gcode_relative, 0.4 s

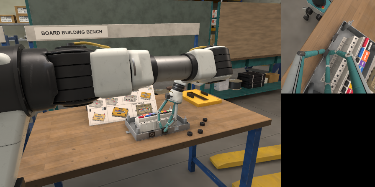R 391 -602 35, -1 37 -93, 100 3 0, 8, tips 0 -19 200, 5 2 200, -7 2 199. Base. Camera -373 -204 497, 89 -33 -30, -35 -93 -3

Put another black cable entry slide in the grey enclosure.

G91 G1 X-0.4 Y0.8 Z-2.9 A0.0 B0.0 C0.0 S0.0
